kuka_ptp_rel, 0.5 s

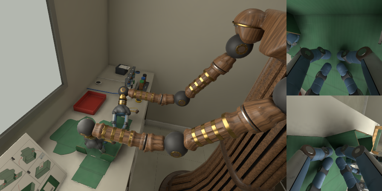R joints 8 22 -4 68 53 -99 -52, 666 -72 32, -11 78 -61, 64 53 56, 17, tips 0 -18 179, 17 0 179, 0 19 179, -18 0 178. L joints -14 33 15 62 18 -97 -50, 747 47 27, -7 -43 -90, -60 74 -31, 26, tips 0 22 178, 24 0 179, 0 -23 179, -23 -1 179. Torso joints 529. Base. Camera 501 673 846, 4 -83 -56, -98 -13 12

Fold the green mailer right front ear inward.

R: PTP_REL {A1 -1.70, A2 4.55, A3 -2.81, A4 -6.84, A5 0.10, A6 -4.19, A7 -6.69}
R: GRIP(17.4)
L: PTP_REL {A1 -0.06, A2 -0.10, A3 -0.01, A4 0.25, A5 0.01, A6 -0.09, A7 0.08}
L: GRIP(43.1)
L: SET_thumb({thumb_x 0.0, thumb_y 0.3, thumb_z 1.2})
L: SET_ring({ring_x -0.9, ring_y 0.8, ring_z -0.2})
